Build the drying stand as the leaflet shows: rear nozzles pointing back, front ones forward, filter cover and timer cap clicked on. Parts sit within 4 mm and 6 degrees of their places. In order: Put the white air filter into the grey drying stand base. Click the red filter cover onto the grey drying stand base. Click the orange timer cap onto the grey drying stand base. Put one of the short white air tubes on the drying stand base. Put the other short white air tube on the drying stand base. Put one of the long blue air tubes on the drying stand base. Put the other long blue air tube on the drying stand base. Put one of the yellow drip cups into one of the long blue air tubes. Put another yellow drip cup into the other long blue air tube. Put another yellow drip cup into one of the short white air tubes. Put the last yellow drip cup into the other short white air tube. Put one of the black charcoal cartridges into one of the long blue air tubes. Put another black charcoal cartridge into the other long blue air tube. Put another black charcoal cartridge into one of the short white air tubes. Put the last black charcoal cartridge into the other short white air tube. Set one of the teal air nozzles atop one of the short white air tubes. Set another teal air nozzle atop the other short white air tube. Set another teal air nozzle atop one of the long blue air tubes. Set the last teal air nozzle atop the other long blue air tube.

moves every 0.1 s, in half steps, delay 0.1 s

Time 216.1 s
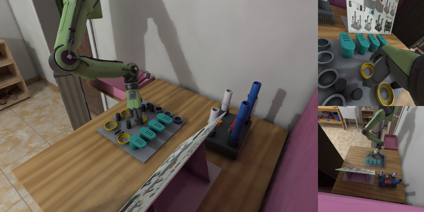C537 R480656432514599500503500400071t515504624i524590625m507590626r490541566e416579421

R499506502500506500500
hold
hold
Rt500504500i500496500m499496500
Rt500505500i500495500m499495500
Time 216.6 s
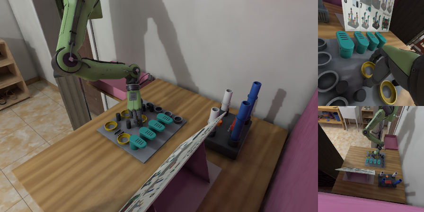C537 R480658432514599499497500400071t515504624i524590625m507590625r490541566e416581423

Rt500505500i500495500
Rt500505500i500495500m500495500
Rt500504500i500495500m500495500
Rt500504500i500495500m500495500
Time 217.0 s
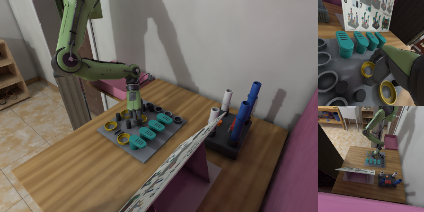C537 R480658432514599499497500400060t515510624i524583625m506586625r490541566e416581423

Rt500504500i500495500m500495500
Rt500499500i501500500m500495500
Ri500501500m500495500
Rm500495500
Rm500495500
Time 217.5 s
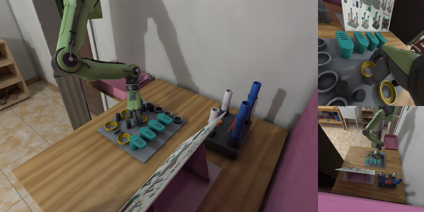C537 R480658432514599499497500400056t515510624i524581625m506581626r490541566e416581423

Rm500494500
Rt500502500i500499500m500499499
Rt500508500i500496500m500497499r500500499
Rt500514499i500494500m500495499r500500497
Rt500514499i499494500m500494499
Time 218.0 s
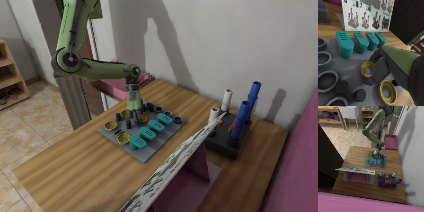C537 R480658432514599499497500400054t515511625i524580625m507579625r490541566e416581423

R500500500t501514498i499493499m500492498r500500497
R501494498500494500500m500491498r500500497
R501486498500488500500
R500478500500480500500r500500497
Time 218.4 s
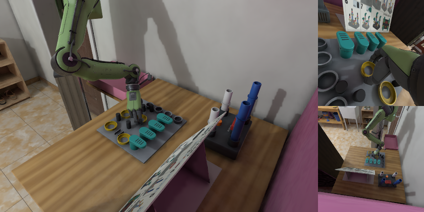C537 R480657432514599500500500400052t515512624i523579625m507579625r490541562e416581423

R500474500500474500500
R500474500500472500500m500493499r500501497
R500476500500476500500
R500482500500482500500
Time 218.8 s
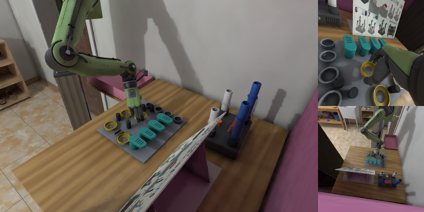C537 R480652432514599502517500401052t515512624i523579625m507579625r490541558e417573416

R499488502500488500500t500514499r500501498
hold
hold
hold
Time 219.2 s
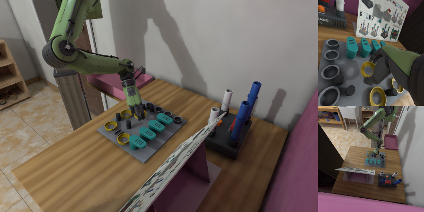C537 R480650432513599503524500403052t515512624i523579625m507579625r490542556e418567413

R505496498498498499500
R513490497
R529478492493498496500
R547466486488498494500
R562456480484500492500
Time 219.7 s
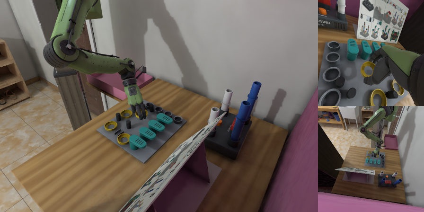C537 R483648431515599501525497403052t515512624i523579625m507579625r490542556e420566412

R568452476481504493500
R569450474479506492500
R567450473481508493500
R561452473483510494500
